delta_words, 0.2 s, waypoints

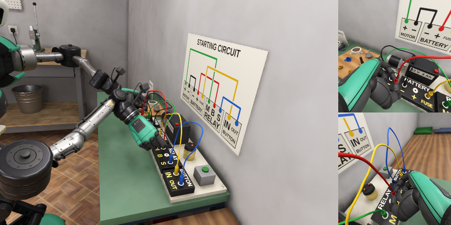R 20 395 603, 62 74 28, 41 0 -91, 1, tips 18 34 107, 18 56 109, 6 45 63, -10 43 56, -22 42 51. L -75 371 796, 58 74 -34, -50 0 -87, 2, tips 18 -33 107, 20 -55 108, 6 -45 63, -10 -43 56, -22 -42 51. Base. Camera 482, 4 41 91, 100 -9 0

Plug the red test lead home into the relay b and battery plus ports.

R right 4 down 7 away 2 tipaway 0 close 1t500507497i502492496m500500500r500500501l500500500 L right 2 down 7 away 2 tipaway 0 close 2t500496496i501509495m500500500r500501500l501501500 B500501500
